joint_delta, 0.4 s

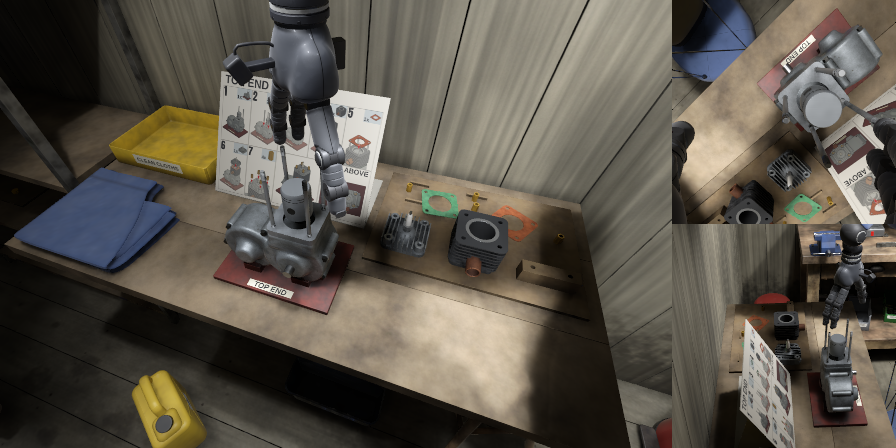R joints 130 11 -95 119 -70 36 166, 498 133 322, -1 1 -100, 79 61 0, 152, tips 0 -91 177, 15 89 178, -15 89 178. Torso joints 612. Base. Camera 133 15 607, 66 15 -74, 21 -98 0

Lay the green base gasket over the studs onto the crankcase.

R538541423476517514185470t500518499i500480500m500479499 T499 B500500500
